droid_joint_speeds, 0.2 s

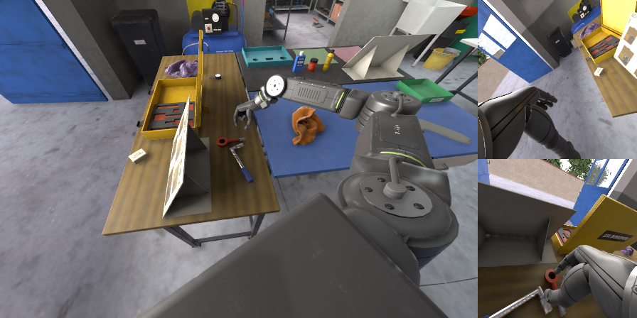R joints 69 70 -78 91 112 -48 -14, 531 -304 972, -14 31 -94, 88 48 3, 18, tips 13 17 104, 13 60 105, 5 37 62, -8 34 55, -18 33 50. L joints 45 114 -20 119 107 -69 20, 377 413 1222, 0 0 -100, -100 0 0, 81, tips 13 10 103, 18 -89 104, 3 -89 105, -11 -90 102, -24 -88 86. Torso joints 753. Base. Head -31 54. Camera 115 -38 1414, 50 -31 -81, -52 -85 0

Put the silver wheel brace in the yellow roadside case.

[-0.45, -0.08, -0.08, -0.22, 0.06, 0.77, 0.49, 0.81, 0.000, 0.000, 0.000, 0.000, 0.000, 0.000, 0.000, 0.000, 0.000, 0.000, 0.000, 0.000, 0.000, 0.000, 0.000, 0.00, 0.00, 0.00, 0.00, 0.00, 0.00, 0.00, 0.00, 0.000, 0.000, 0.000, 0.000, 0.000, 0.000, 0.000, 0.000, 0.000, 0.000, 0.000, 0.000, 0.000, 0.000, 0.000, 0.000, 0.000, 0.000, 0.00, 0.00, 0.00]
